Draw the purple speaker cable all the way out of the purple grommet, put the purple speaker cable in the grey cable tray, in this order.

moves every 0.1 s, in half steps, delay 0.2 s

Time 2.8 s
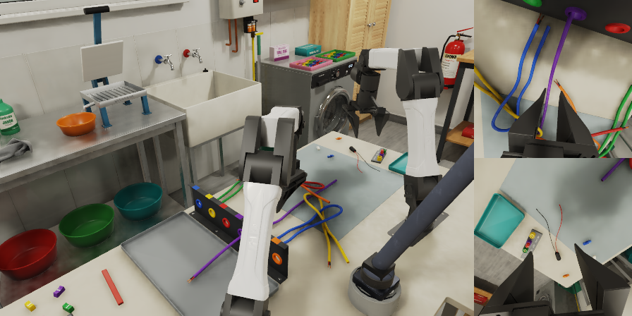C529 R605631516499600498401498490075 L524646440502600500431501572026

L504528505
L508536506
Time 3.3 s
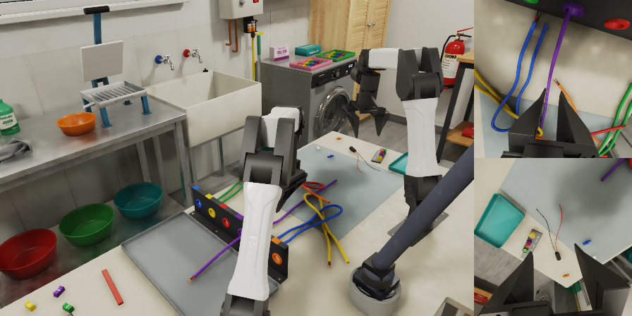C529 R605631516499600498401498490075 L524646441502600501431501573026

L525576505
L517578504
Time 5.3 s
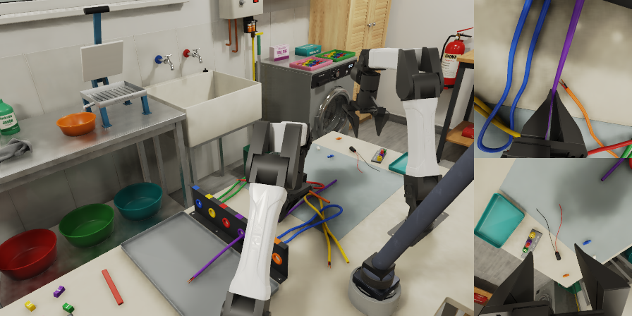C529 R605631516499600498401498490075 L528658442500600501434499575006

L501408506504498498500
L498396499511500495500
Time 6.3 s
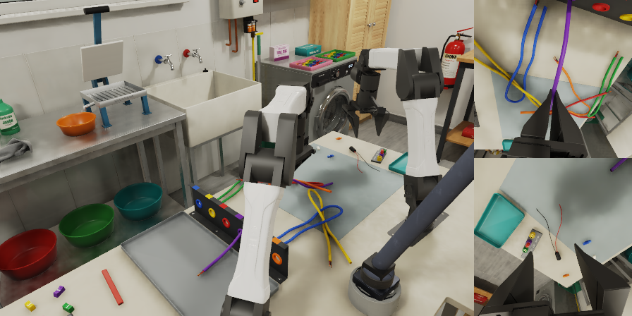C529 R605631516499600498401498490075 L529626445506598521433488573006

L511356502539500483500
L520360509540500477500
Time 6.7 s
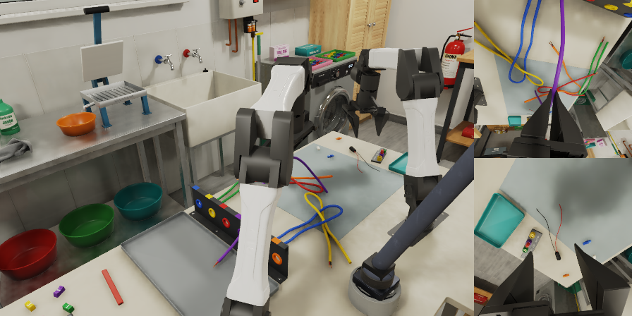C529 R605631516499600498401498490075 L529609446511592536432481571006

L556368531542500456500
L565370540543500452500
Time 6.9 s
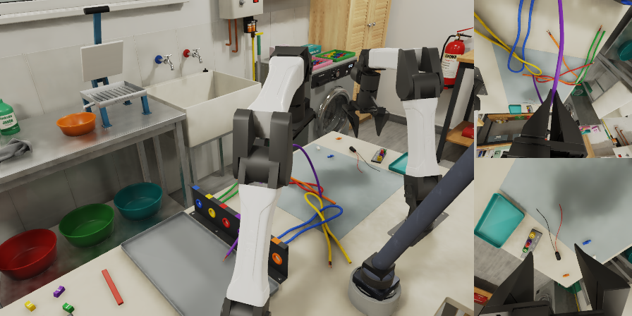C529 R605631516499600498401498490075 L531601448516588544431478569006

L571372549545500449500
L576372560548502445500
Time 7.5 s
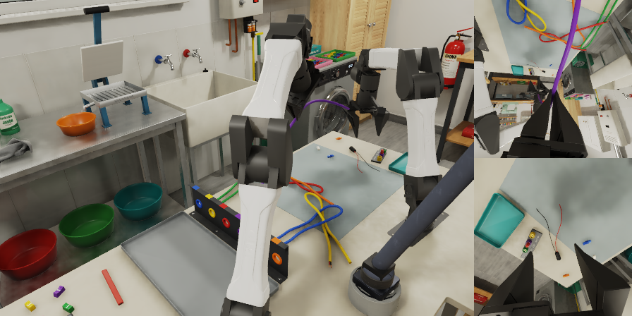C529 R605631516499600498401498490075 L540579456537566565425479563006

L547460535517502475500
hold
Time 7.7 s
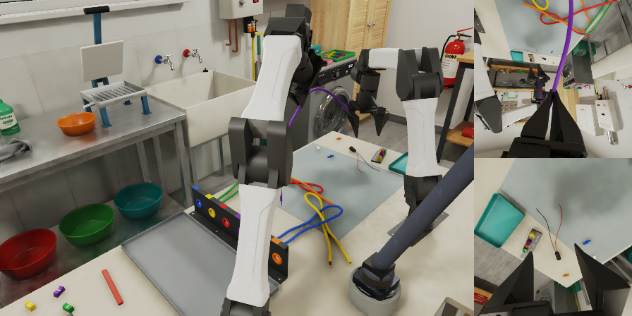C529 R605631516499600498401498490075 L543572458542557571423480561006

hold
hold
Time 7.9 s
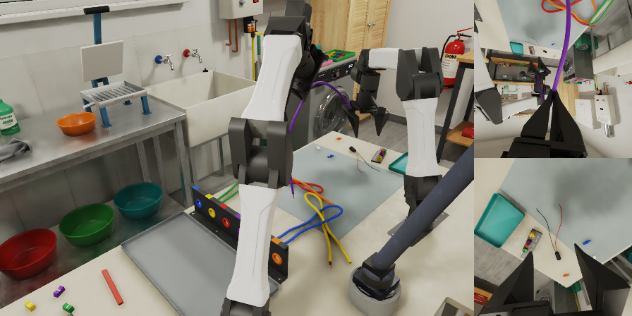C529 R605631516499600498401498490075 L545570460544553573422481560006

hold
hold
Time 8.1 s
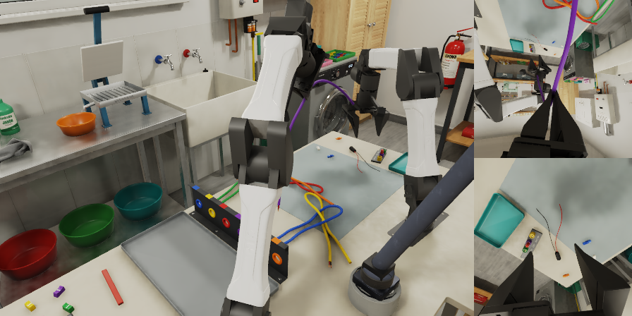C529 R605631516499600498401498490075 L546569460545552573422482560006

hold
hold
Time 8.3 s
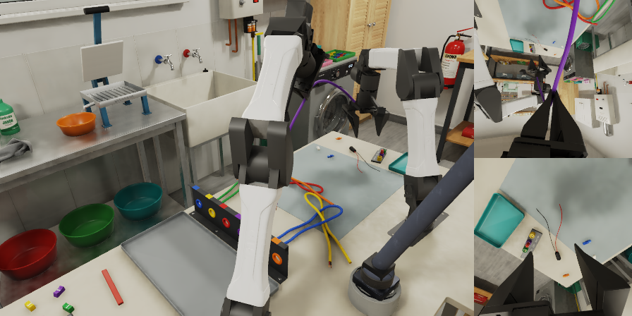C529 R605631516499600498401498490075 L546569460545552573422482560006

hold
hold
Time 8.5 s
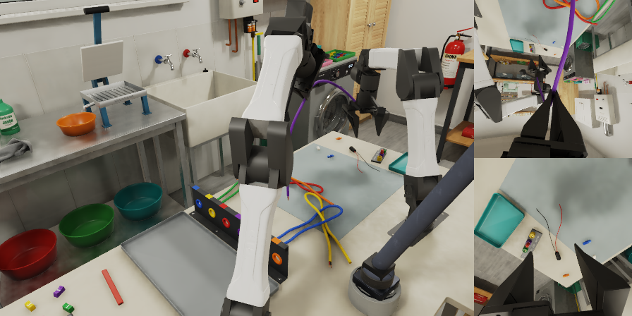C529 R605631516499600498401498490075 L546569460545552573422482560006

hold
hold
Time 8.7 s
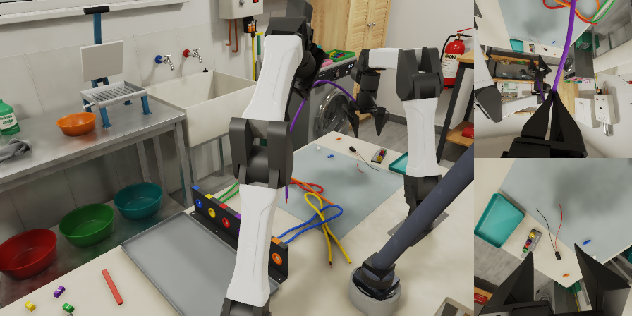C529 R605631516499600498401498490075 L546569460545552573422482560006

hold
hold
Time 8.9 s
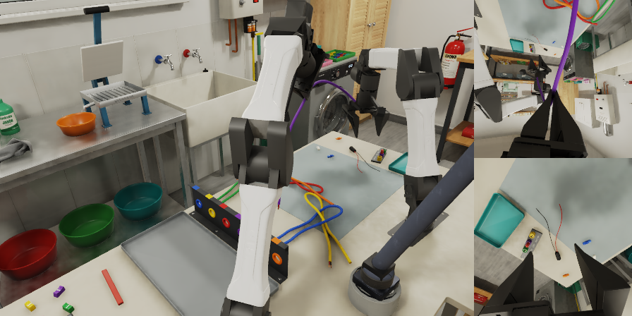C529 R605631516499600498401498490075 L546569460545552573422482560006

hold
hold
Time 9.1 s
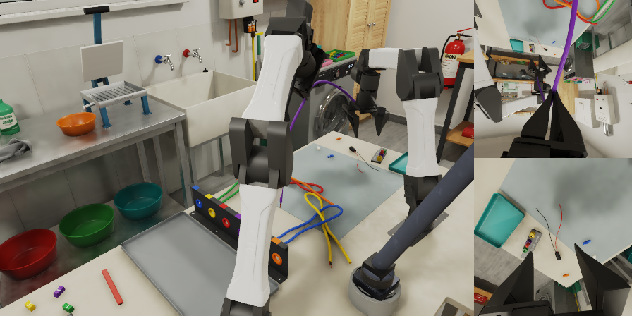C529 R605631516499600498401498490075 L546569460545552573422482560006

hold
hold
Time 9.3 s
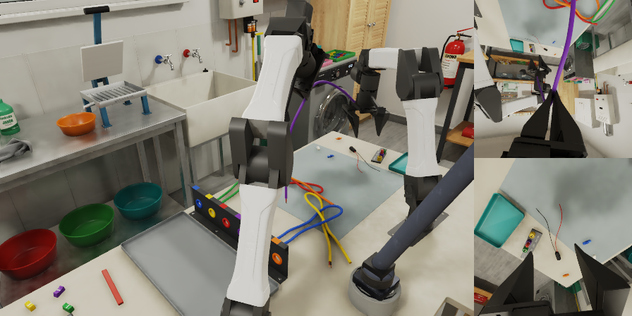C529 R605631516499600498401498490075 L546569460545552573422482560006

hold
hold
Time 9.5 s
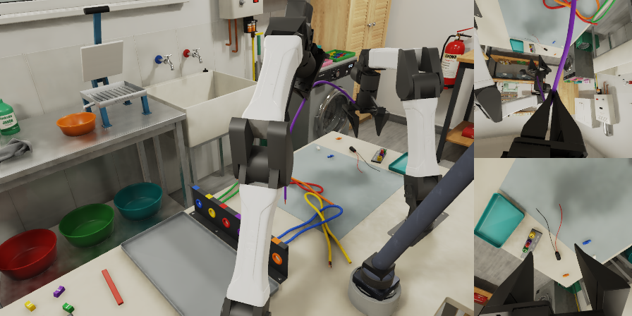C529 R605631516499600498401498490075 L546569460545552573422482560006

hold
hold
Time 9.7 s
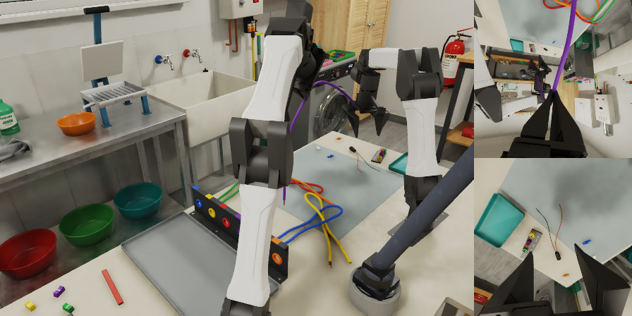C529 R605631516499600498401498490075 L546569460545552573422482560006

hold
hold
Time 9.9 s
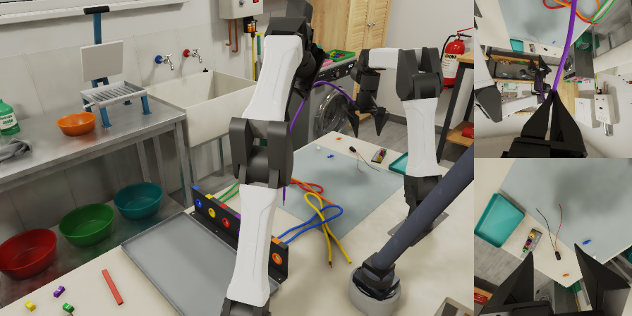C529 R605631516499600498401498490075 L546569460545552573422482560006

L516490511
L512484511506500492500
L505478506507498490500
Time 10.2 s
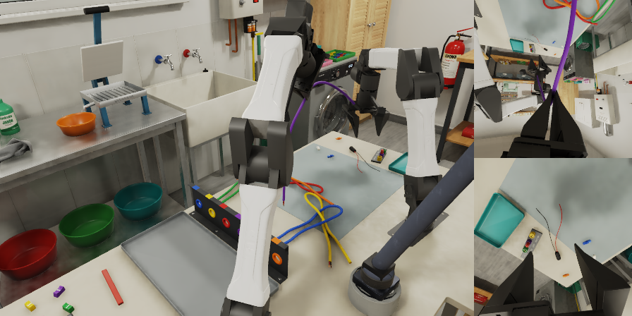C529 R605631516499600498401498490075 L546569460545552573422482560006

L494468501510494490500
L483456493511488488500
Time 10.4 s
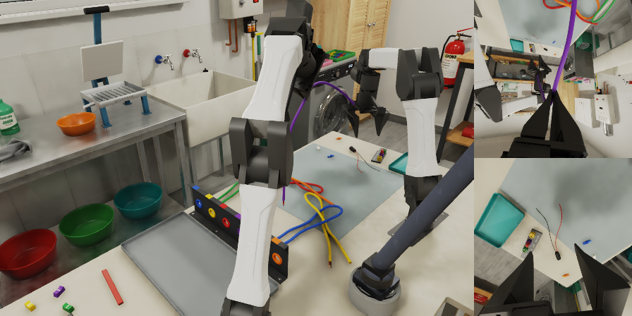C529 R605631516499600498401498490075 L546569460545552573422483560006

L468442480514484487500
L448414466519478486500
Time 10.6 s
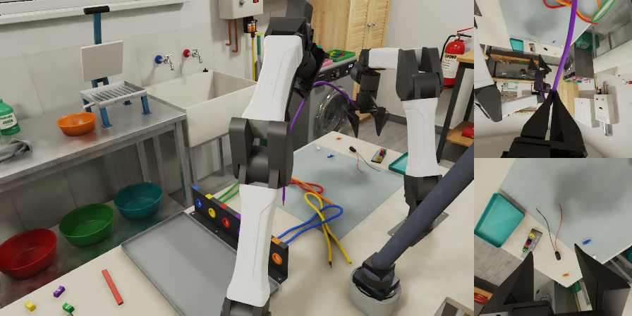C529 R605631516499600498401498490075 L546569461544552573421483560006

L428390460526470484500
L410380455529464483500
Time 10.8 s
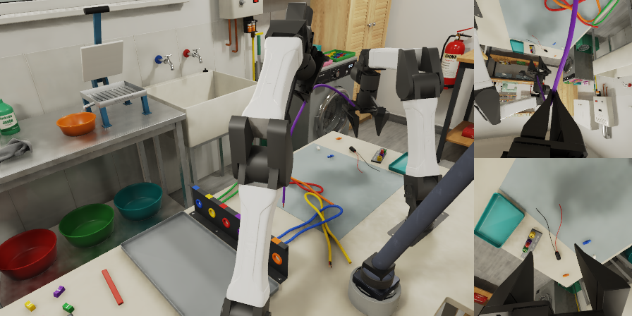C529 R605631516499600498401498490075 L545571460543553573421485559006

L398382451527458482500
L390394448524454483500
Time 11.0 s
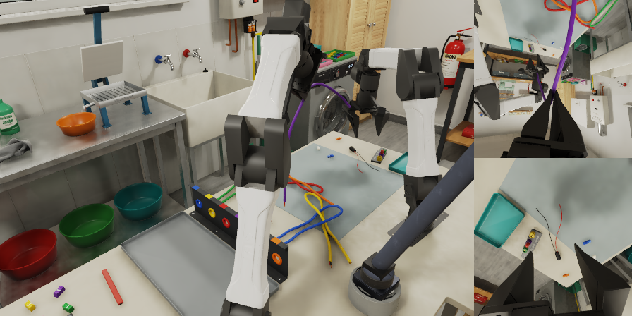C529 R605631516499600498401498490075 L542567458541551576418485555006

L382406445520450485500
L374420440516446484500
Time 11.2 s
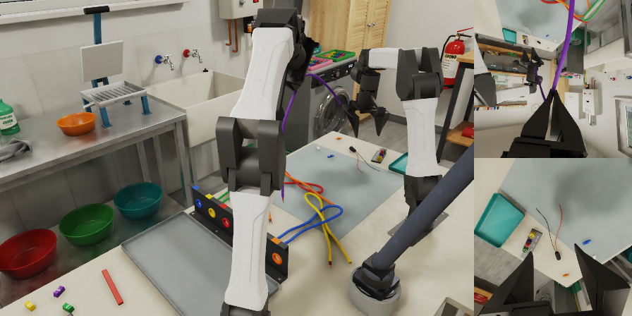C529 R605631516499600498401498490075 L535559454537545581414484548006

L367428432513444485500
L358442424507444486500
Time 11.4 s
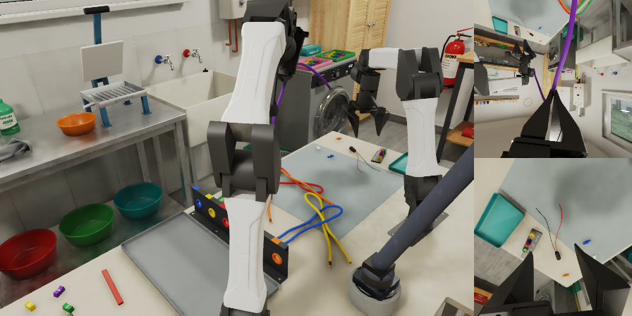C529 R605631516499600498401498490075 L528553450530540587409485538006

L351458416503444485500
L348478410497444486500
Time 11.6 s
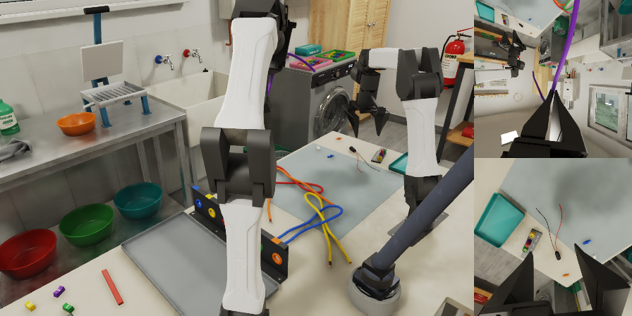C529 R605631516499600498401498490075 L519547447520536591405487527006

L352492405494444488500
L360508403489448488500
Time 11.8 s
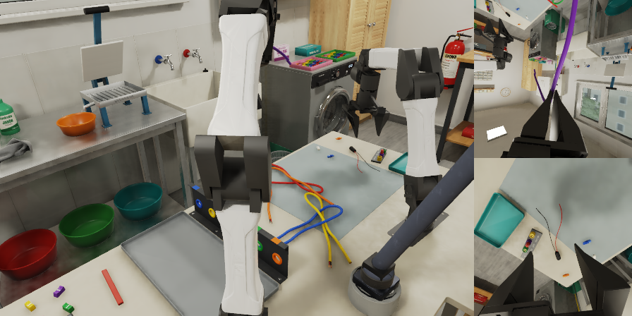C529 R605631516499600498401498490075 L509543442510532594402489514006

L369526405485450487500
L377544410480454486500
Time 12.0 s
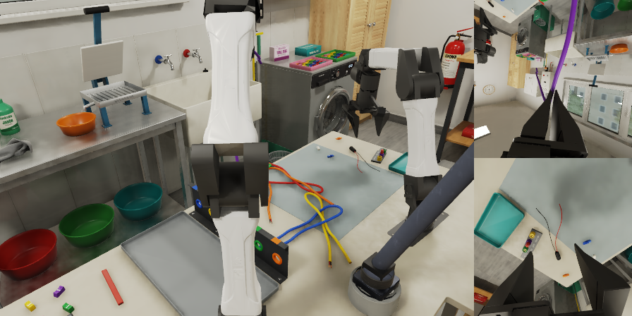C529 R605631516499600498401498490075 L497540437498532595400492500006

L389560414477460484500
L408572419475468483500
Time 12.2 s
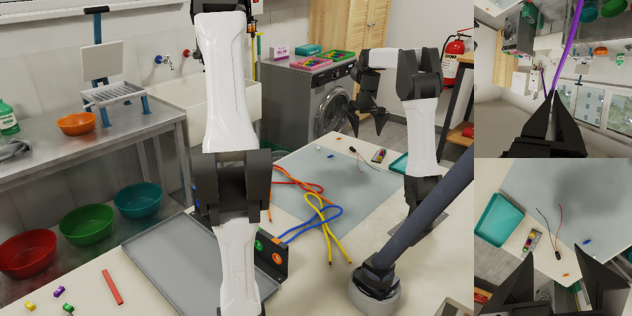C529 R605631516499600498401498490075 L487540430486533594401494488006

L425580426476474481500
L445588435478480482500
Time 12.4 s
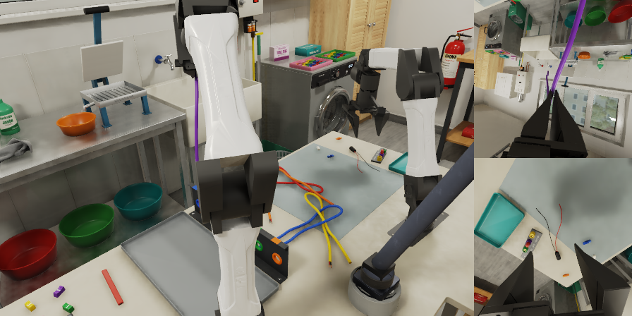C529 R605631516499600498401498490075 L476543425475537589403495475006

L459594443480486484500
L471600451481490485500
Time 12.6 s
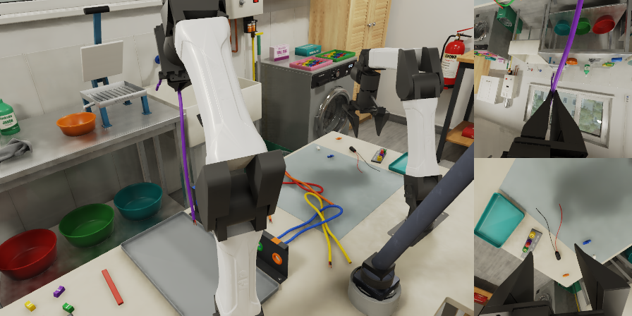C529 R605631516499600498401498490075 L468549419468544584406496467006

L478600461484494489500
L485602473487498491500
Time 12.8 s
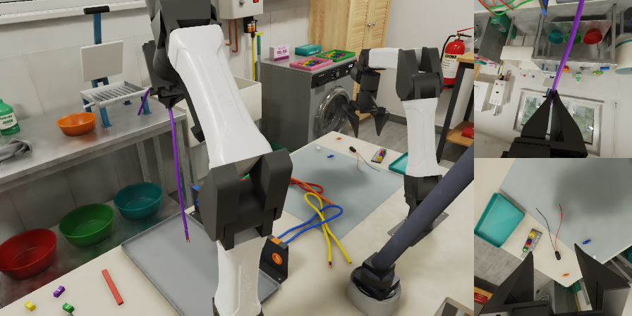C529 R605631516499600498401498490075 L464557414466551579408498461006

L491604482489502495500
L500604486491504496500
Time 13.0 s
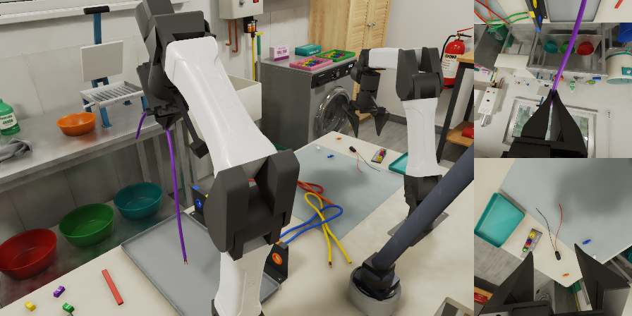C529 R605631516499600498401498490075 L462566410466559573409500458006

L510600485492504497500
L526584477489504498500
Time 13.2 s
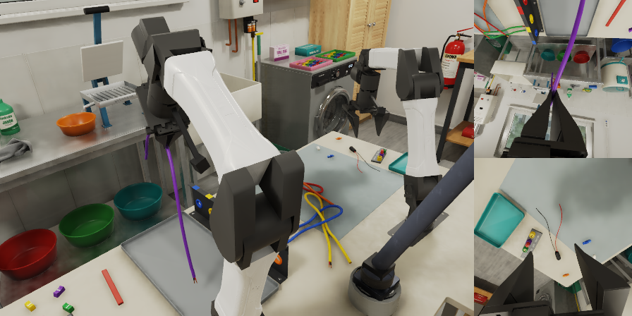C529 R605631516499600498401498490075 L461576407467565569410500456006

L541568465486504495500
L557556452480504494500
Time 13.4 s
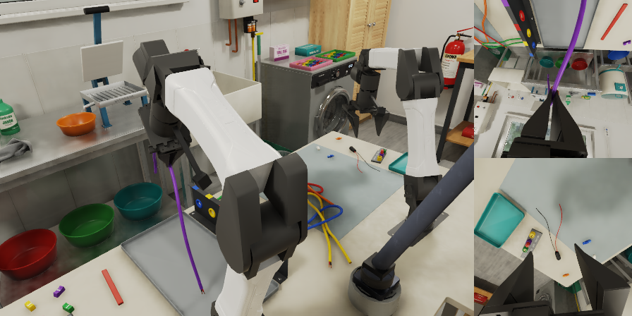C529 R605631516499600498401498490075 L462585405469570565410501456006

L567554442472500491500
L569570436463492484500
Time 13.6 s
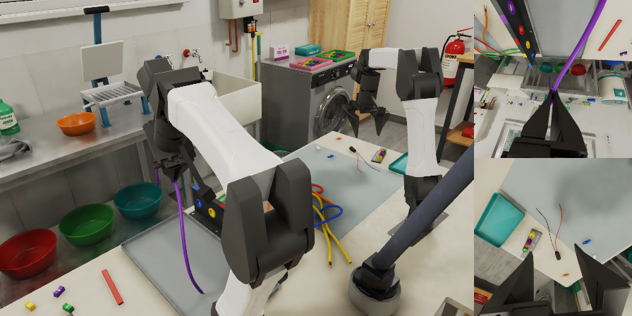C529 R605631516499600498401498490075 L465592403472573562409501458006

L562588436453482477500
L550606449448474474500
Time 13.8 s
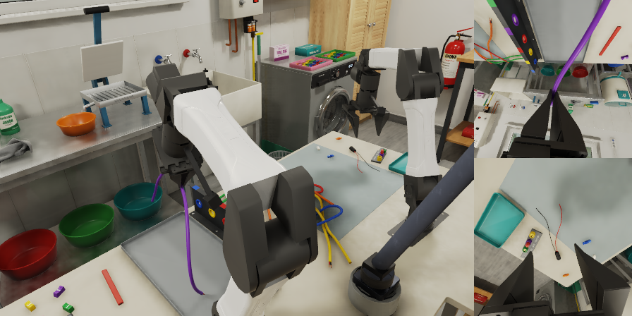C529 R605631516499600498401498490075 L469594401474575561408500461006

L537614465448466474500
L524618483449462475500
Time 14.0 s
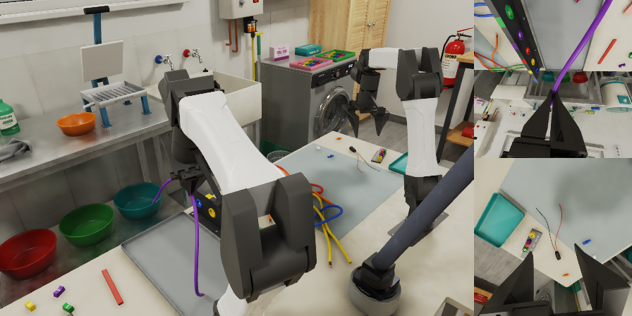C529 R605631516499600498401498490075 L475599398477581555408501461006

L515612493454458478500
L502596497465452481500
